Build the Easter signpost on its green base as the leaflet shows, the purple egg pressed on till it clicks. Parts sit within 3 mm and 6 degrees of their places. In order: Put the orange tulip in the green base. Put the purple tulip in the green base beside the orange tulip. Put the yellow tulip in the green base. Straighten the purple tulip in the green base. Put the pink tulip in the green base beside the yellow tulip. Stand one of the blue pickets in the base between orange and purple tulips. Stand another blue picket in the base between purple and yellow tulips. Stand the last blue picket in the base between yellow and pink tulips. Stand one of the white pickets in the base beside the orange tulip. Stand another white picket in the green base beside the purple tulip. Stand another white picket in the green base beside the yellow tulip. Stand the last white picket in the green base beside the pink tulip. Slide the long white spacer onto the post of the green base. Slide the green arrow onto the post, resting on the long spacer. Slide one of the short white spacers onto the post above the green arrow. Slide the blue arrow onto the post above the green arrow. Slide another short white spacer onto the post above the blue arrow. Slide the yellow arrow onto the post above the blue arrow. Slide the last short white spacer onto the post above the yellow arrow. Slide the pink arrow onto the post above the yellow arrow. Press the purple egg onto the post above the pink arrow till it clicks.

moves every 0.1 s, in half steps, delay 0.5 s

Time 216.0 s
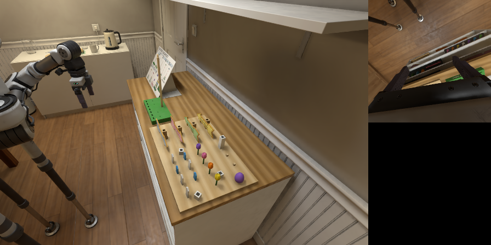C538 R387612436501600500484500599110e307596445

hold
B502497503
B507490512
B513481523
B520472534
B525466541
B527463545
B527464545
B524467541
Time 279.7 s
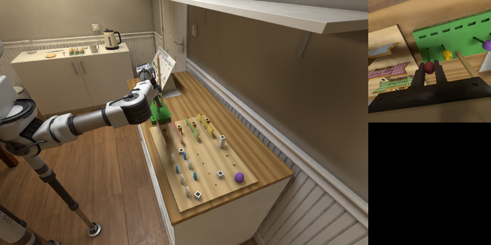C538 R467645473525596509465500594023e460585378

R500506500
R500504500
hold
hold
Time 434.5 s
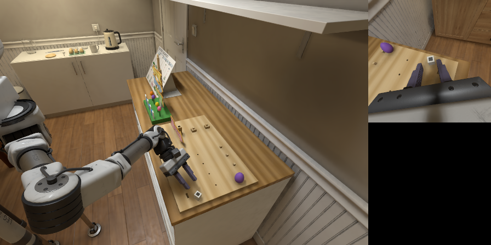C538 R510653346561563452438499421035e438586297

R516526484
R522538478
R523538480
R520534484
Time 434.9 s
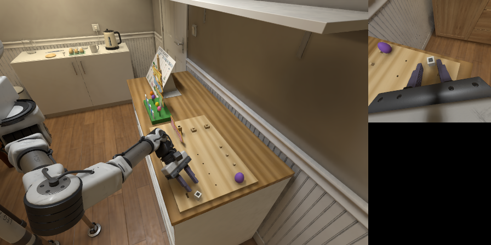C538 R511654346561563452438500421035e438587297

R517526487
R511516493
hold
R500500500
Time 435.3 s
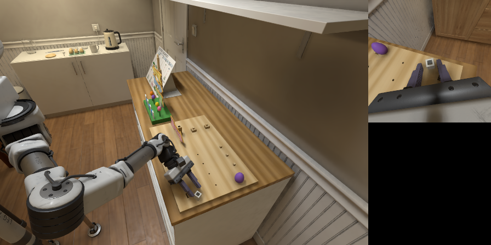C538 R515659342561563452438499421035e438590297

R500498500500500500465
hold
R500500500
hold
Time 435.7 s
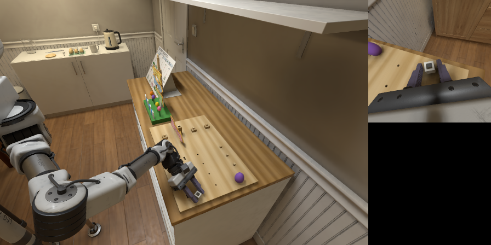C538 R517664340561563452438499421035e438593297

hold
hold
hold
hold
R500476500
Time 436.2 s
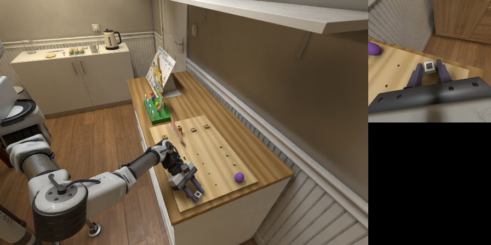C538 R517664340561563452438499421035e438593297

R499450504
R491430520500494500500
R481428542500488500500
R474424565500482500500e499450510
R469422578498478499500e502446518
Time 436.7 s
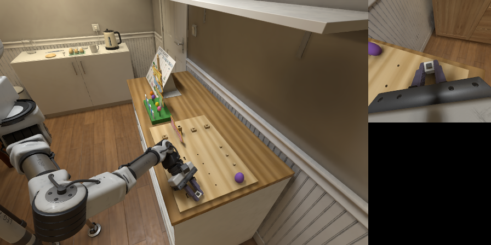C538 R517664340561563452438499421021e438593297

R464422587498476499500
R461428590500476500500
R462428593500474500500
R463428591500474500500
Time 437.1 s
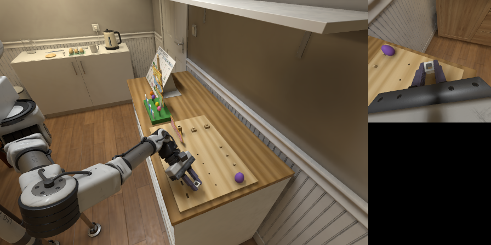C538 R515651346563563455442500418021e437587296

R462430593500474500500
R462430593500474500500e520494528
R462430593500474500500e523498531
R460430592500474500500
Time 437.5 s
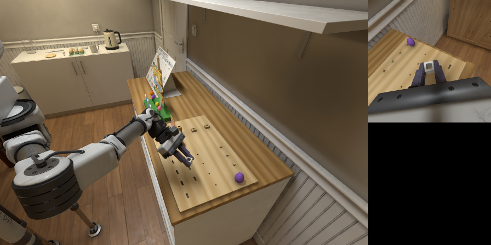C538 R508635363570563466457499410021e438577300

R460430592500474500500
R460430594500474500500
R462430593500474500500
R462430595500474500500e524488553
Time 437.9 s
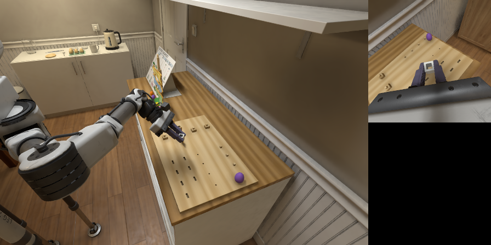C538 R501621382575563479474499404021e440572306

R460430594501474498500e531502557
R460432594501474498500
R462434595500474500500
R461434597500476500500
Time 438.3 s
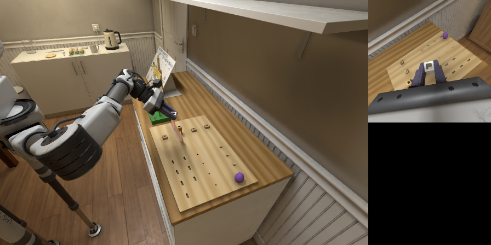C538 R493607401577563492491499400021e444568314

R462438601500478500500
R463442604501480498500e515486585
R466450607500480500500e519500595
R467456609500482500500
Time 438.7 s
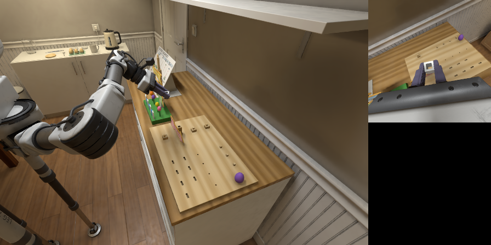C538 R485593420578563506509499400021e450566325

R469462612500484500500
R470466614503488499500
R474476614503490499500e496508611
R479484607e495516608
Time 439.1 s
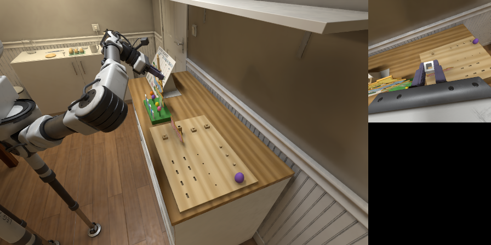C538 R478581441576563518524499403021e453561341

R485494588500496500500
R489496564
R495498534
hold
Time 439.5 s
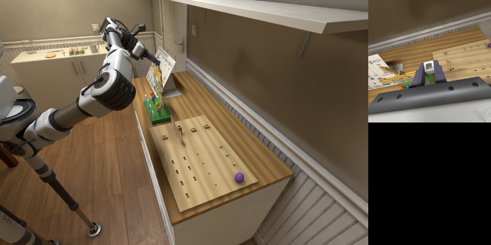C538 R472573463574563525533499406021e453559361

hold
hold
hold
R499502521
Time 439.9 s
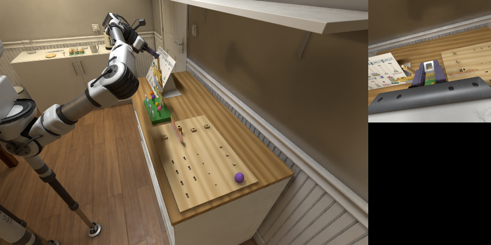C538 R469572479573563527535499406021e452561380

R498502544
R497502566
R497502577500498500500
R497504577
R498510569
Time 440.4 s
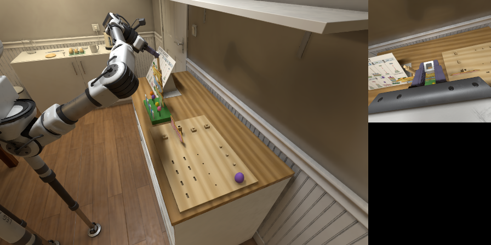C538 R469572480573563527535499406021e451561381

R498520544
R498530518e499508510
R499534502
R501538498
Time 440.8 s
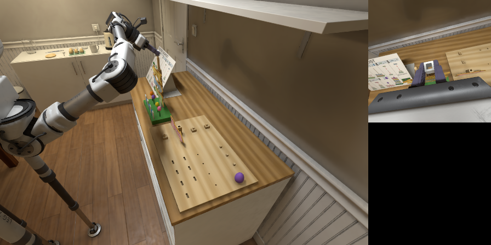C538 R469572491573563527535499406021e448561392

R500550500
R500566500
R502570501
R501562498
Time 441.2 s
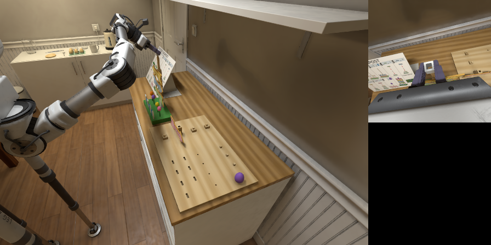C538 R468576501573563527536499407021e445563400

R500548500
R500532500
R500518500
hold
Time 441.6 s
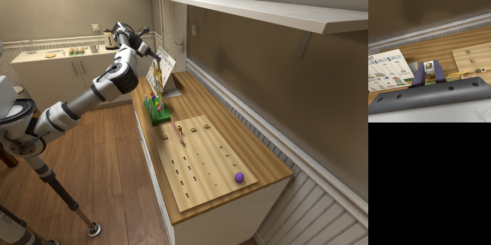C538 R468585501573563527536499407021e447567399

hold
hold
hold
hold
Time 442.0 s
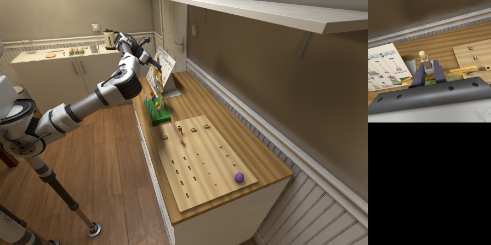C538 R468595501573563527536499407021e450572398

hold
hold
hold
hold
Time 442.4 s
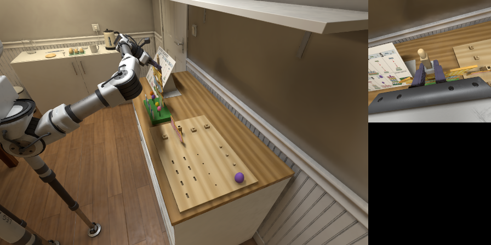C538 R468595501573562528536499407021e450573398

R502504501497500501512
hold
hold
hold
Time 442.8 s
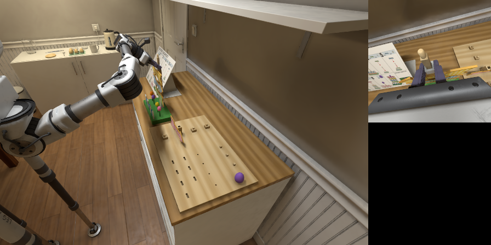C538 R468595501573562528536499407021e450573398

R500500500
R491486497e495484496
R478470490
R466450482
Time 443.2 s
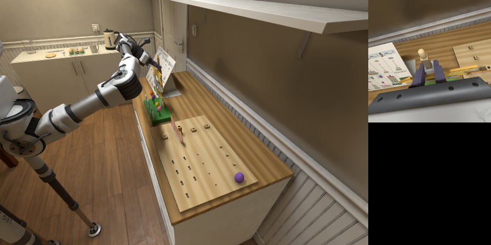C538 R468595501573563527536499407021e450573399

R456438473
R459454452
R471488425
R495530410
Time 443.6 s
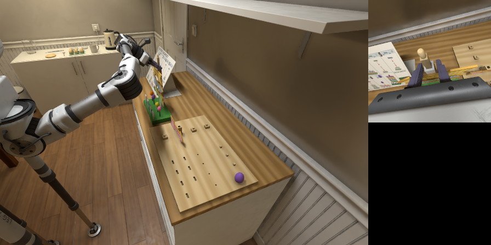C538 R468595501573563527536498407033e449572398

R518560409e541522415
R535576415
R541582417
R544582420499502502500
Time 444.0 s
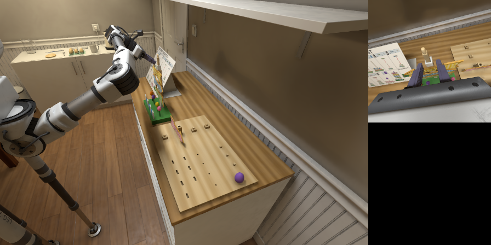C538 R460585495573563527536499407033e448566396

R545580422499502502503
R547580423
R547578423e512540407
R549580424e506538407
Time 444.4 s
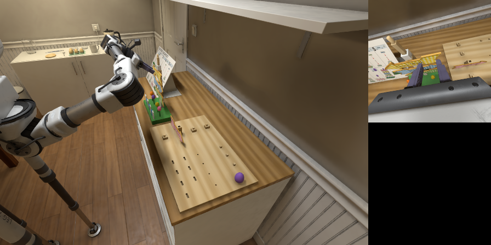C538 R462594478573563527536499407033e456569380

R548578426e501540410
R548580427e497542410
R550580428
R552582433
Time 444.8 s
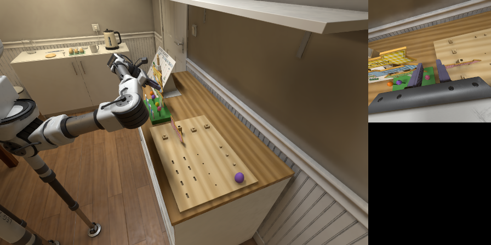C538 R471611462572564527536499407033e461579362

R552580440
R545572454
R537556472
R523534487
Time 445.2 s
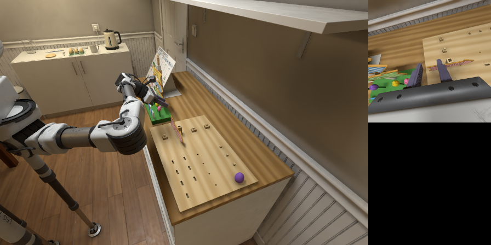C538 R480627447572564527536498407036e461587344

R512516496
hold
hold
hold
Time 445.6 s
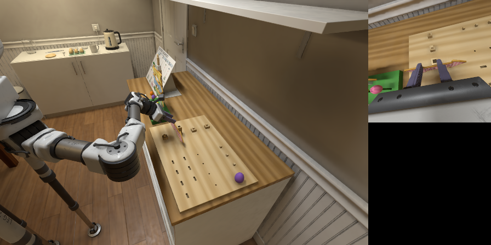C538 R490643434572564526536498407036e459596329

hold
R509508505
R520518511
R525528515502502501500
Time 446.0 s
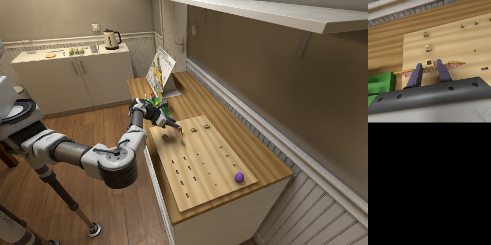C538 R493647433572564526536498407036e458598328

R525530513
R522528510
R519522506
R511514504
hold
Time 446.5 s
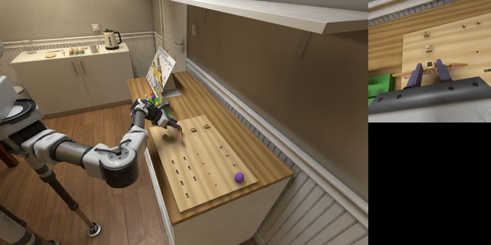C538 R496649434572564526536498407036e458599329

hold
R498500499500500500464
hold
hold
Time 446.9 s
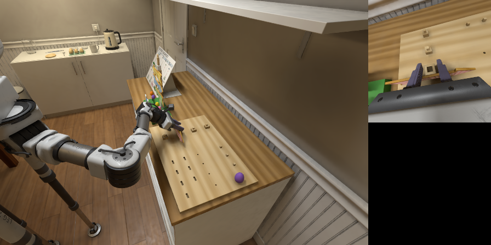C538 R500655436572564526535499406036e459603331

hold
hold
hold
hold
hold
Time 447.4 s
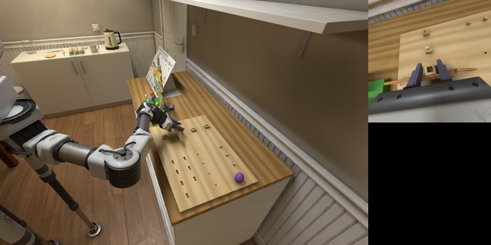C538 R500655436572564526535499406032e459603331

R502476501
R502450501
R500426500
R498418499
R497404501
R497394503
R494388504e492434504
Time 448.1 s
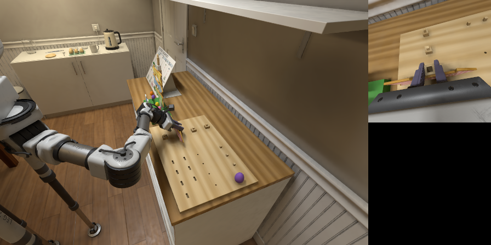C538 R500654436572564526535499406023e459603331

R492388506e491434508
R488390511e492438512
R485392514498498499500
R482392517
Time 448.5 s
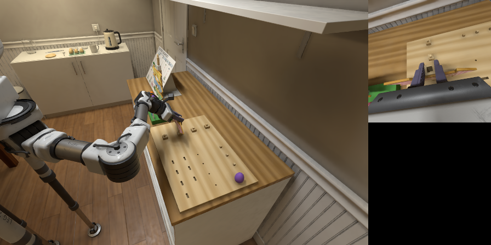C538 R500638436572564526535499406023e459594330

R476394521
R470398528
R461402533501500498500e502472549
R452410541e503476560
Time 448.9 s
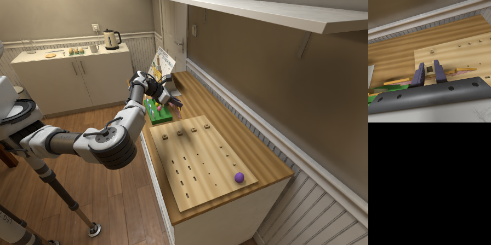C538 R498615437572564526535499406023e457581331

R447420550
R442430560
R440436571
R445446581e496482600
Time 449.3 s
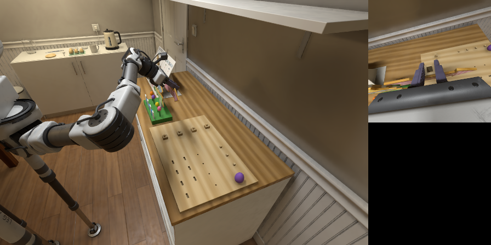C538 R493594442572564526536498407023e456571337

R453456588e493492607
R462470593e484488604
R469480593
R478488577
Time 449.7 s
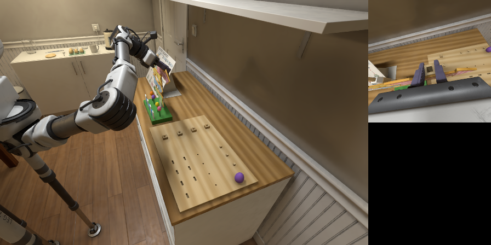C538 R483577451572564526535498407023e455564350

R487496557
R497498528
hold
hold
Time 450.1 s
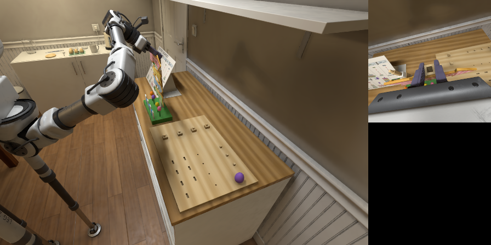C538 R473568468572564526535498406023e453560370

R500500500
hold
R500500513
R500500532
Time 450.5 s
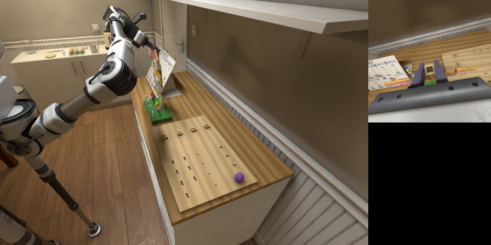C538 R470566481573563526535498406023e450559382

R498502556
R496502575e478516573
R496504579e476526583
R496510575e475524574
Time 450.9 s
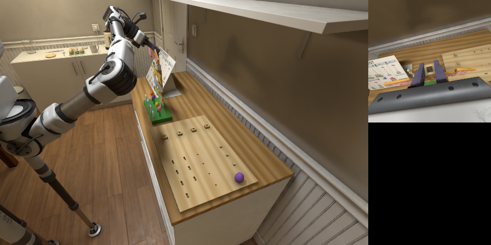C538 R470566481573563527535499406023e450559382

R499518554e482514547
R499526527
R500534506
R501538498
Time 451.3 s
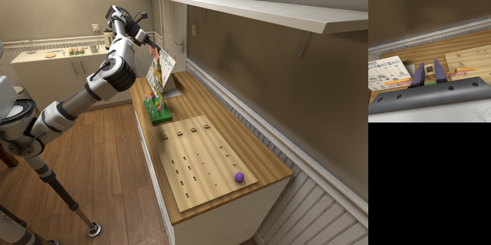C538 R470566490573563526535498406023e447560392

R500542500
R500550500
R500550500
R500542500
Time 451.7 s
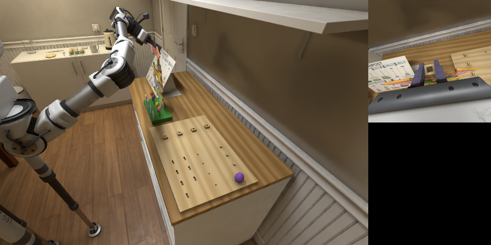C538 R470569501573563527535498406023e443563402

R500526500
hold
R500504500
R502504501499500502500
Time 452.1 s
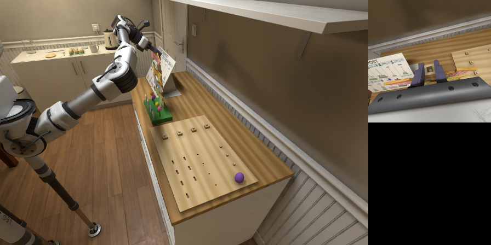C538 R470578501573563527535499406023e446568401

hold
hold
hold
hold
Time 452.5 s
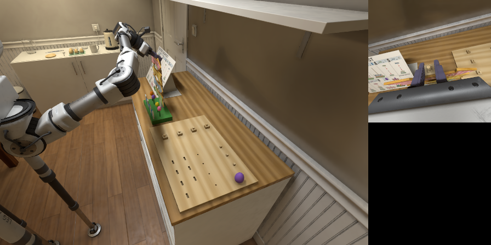C538 R470583501573563527535499406023e448571401

hold
hold
hold
hold
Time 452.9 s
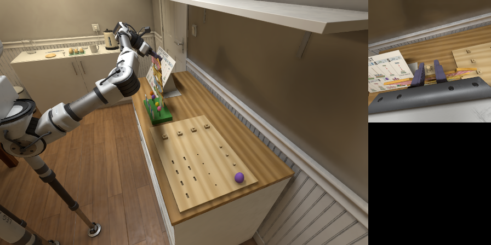C538 R470583501573563527535499406023e448571401

hold
hold
hold
hold
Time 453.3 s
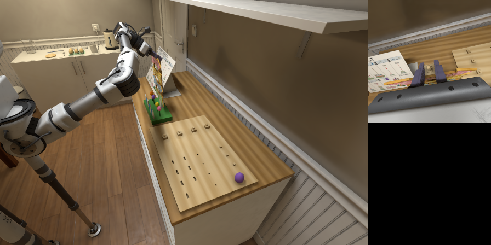C538 R470583501573563527535499406023e448571401

hold
hold
R500504500500500500512
hold
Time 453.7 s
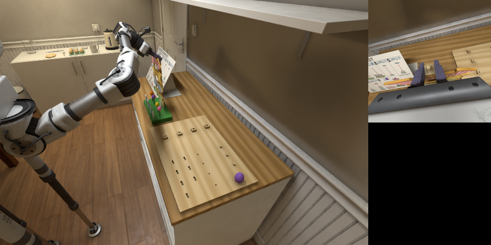C538 R470583501573563527535499406023e448571401

hold
hold
hold
hold
R494490498
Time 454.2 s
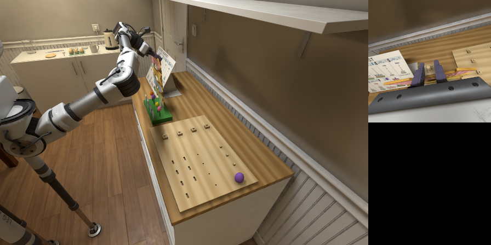C538 R470583501573563527535499406023e448571401

R482472492
R468450483
R460434474e486458491
R474434453499502502500
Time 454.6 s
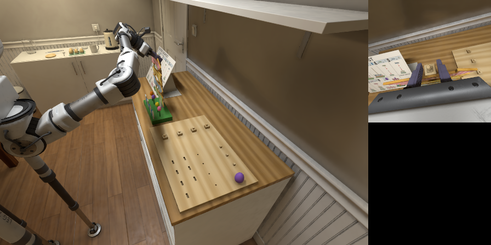C538 R470584501573563527535499406035e448571401

R500442426499504504500
R532464405497504508503
R555488400497504508500
R569506401497504508500e538512407
